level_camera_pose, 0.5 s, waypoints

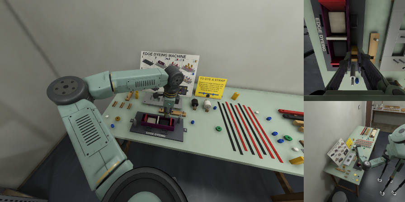R 89 480 392, 0 100 0, 21 0 98, 15. Base. Camera 552, 0 70 72, 100 0 0
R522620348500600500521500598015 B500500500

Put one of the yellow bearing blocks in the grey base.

R522620348500600500521500598030
